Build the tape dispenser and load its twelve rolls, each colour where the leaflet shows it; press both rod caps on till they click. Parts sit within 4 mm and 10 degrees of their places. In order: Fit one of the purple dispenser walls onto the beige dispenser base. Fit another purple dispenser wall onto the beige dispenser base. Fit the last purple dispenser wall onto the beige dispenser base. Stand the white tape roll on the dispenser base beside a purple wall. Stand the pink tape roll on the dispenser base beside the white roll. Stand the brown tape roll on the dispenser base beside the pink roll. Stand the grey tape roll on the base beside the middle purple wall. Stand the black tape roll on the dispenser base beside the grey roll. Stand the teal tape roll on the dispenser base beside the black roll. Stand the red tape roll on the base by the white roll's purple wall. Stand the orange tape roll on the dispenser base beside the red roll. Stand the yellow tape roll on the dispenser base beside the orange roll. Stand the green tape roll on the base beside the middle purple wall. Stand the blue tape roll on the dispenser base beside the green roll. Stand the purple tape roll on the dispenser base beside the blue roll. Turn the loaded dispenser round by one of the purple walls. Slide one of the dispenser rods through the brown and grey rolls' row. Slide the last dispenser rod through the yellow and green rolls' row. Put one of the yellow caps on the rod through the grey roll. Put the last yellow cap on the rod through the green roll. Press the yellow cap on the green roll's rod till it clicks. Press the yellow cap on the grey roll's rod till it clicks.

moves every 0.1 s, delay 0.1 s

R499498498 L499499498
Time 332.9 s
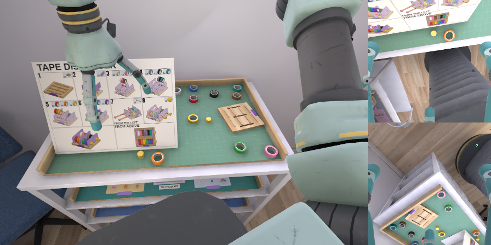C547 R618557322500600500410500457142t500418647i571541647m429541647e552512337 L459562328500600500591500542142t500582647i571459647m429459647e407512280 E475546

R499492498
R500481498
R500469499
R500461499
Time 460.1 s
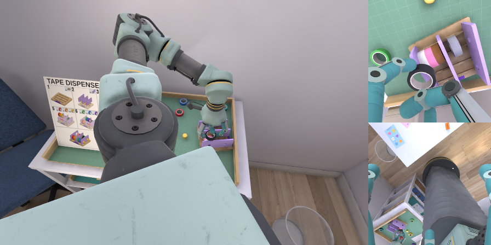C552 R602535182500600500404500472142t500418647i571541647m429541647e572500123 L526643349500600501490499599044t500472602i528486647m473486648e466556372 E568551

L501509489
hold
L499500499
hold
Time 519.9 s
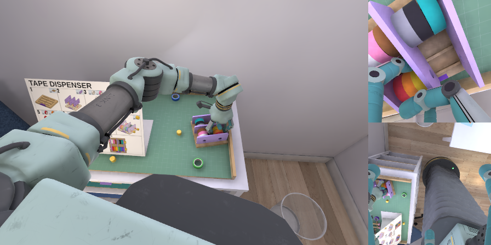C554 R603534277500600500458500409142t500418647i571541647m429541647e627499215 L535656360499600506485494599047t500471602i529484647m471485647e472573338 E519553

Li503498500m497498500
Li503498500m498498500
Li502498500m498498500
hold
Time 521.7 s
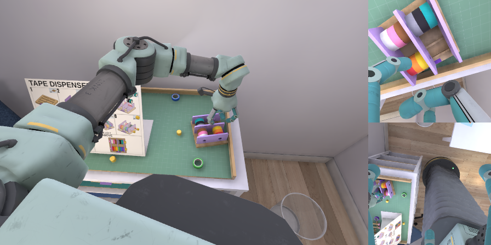C554 R603534277500600500458500409142t500418647i571541647m429541647e627499215 L535638360499600506485494599053t500471602i532482647m468481646e469560341 E519553

hold
B499501497
B498503490
L499498499 B496506478
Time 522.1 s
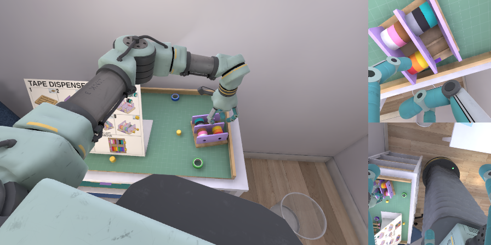C554 R603534277500600500458500409142t500418647i571541647m429541647e627499214 L535638360499600505485495599053t500471602i532482647m468481646e469560340 E519553

B493510466
B490513455
B489516445
B488518437
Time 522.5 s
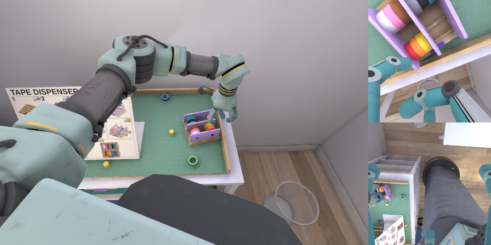C554 R603534276500600500458500409142t500418647i571541647m429541647e627499214 L535638360499600505485494599053t500471602i532482647m468481646e469560340 E519553

B486520430
B485521425
B485523421
B485524420
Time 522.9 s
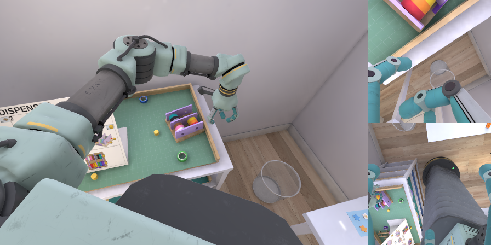C554 R603534277500600500458500409142t500418647i571541647m429541647e627499215 L535638360499600505485494599053t500471602i532482647m468481646e469560341 E519553

B485523420
B485522422
B485521426
B486520432
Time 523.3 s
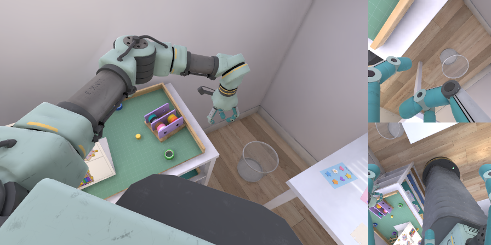C554 R603534277500600500458500409142t500418647i571541647m429541647e627499215 L536638360499600505485494599053t500471602i532482647m468481646e470560341 E519553

B488518440
B490515449
B492512459
B494508469
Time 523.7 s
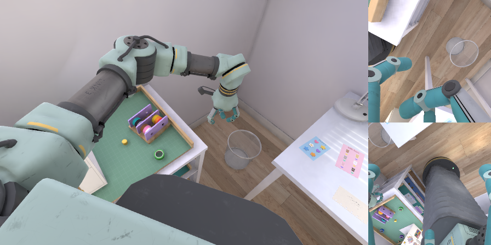C554 R603534277500600500458500409142t500418647i571541647m429541647e628499216 L536638361499600506485494599053t500471602i532482647m468481646e470561341 E519553

B496505481
hold
hold
hold
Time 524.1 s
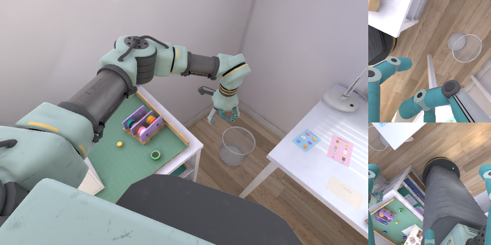C554 R603534277500600500458500409142t500418647i571541647m429541647e628499215 L536638360499600506485494599053t500471602i532482647m468481646e470561341 E519553

hold
hold
hold
hold
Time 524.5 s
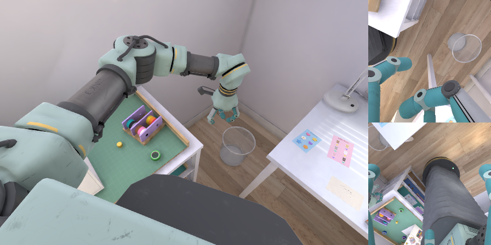C554 R603534277500600500458500409142t500418647i571541647m429541647e627499215 L535638360499600506485494599053t500471602i532482647m468481646e469560341 E519553

hold
hold
E503500
E521499
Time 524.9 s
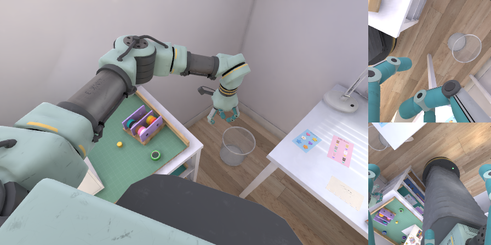C554 R603534276500600500458500409142t500418647i571541647m429541647e627499215 L536638360499600506486494599053t500471602i532482647m468481646e470560341 E519553

E551497
E583495
E603494
E603494
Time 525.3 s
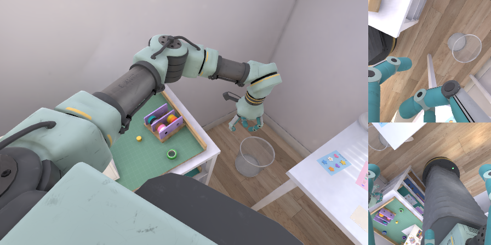C553 R612534246500600500435500424142t500418647i571541647m429541647e618499180 L570639345501600505513494599053t500471602i532482647m468481646e501561344 E535552

E582496
hold
hold
hold
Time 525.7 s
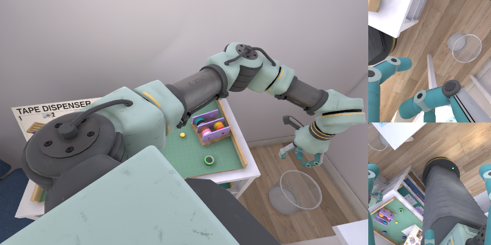C552 R612535215500600500417500445142t500418647i571541647m429541647e600499149 L599639321502600505540494592053t500471602i532482647m468481646e532561340 E551551

hold
hold
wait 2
L486501502500501500500
L473504505500502500500
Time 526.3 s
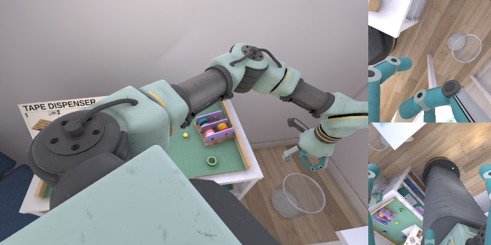C552 R611535214500600500416500446142t500418647i571541647m429541647e599499148 L599639320502600505541494591053t500471602i532482647m468481646e532561340 E551551

L458507508499504500500
L450508510499505500500
L445509510498505501500
L444510510499505501500
